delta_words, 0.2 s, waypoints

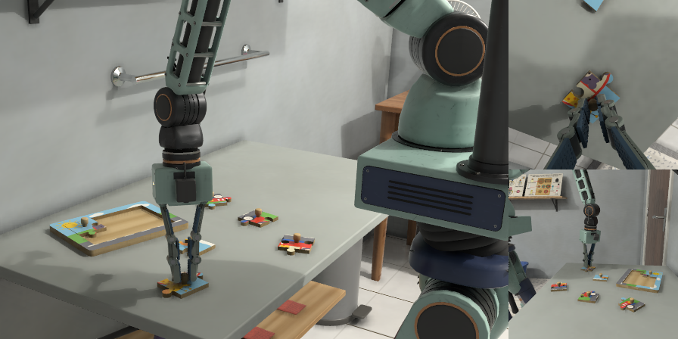R -107 518 1084, 3 99 -13, 97 0 24, 14. Base. Camera 1303, 1 30 96, 100 -3 0

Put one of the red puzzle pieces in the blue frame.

R up 8 close 6
